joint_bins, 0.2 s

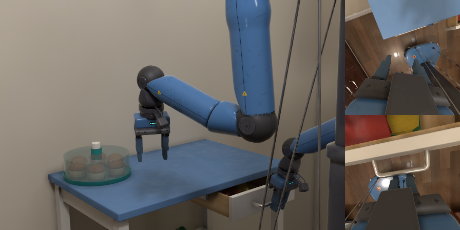R joints -7 -16 76 -1 -44 4, 336 -190 738, 28 2 -96, 6 -100 0, 21. L joints 21 -13 125 8 -105 -43, 358 290 1002, 16 -8 -98, -42 -91 0, 60. Torso joints 836. Base. Camera -825 1012 1401, 81 -55 -20, -56 -83 -3

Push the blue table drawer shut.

128 135 121 127 133 129 58 128 128 128 128 128 128 164 128 128 128 128
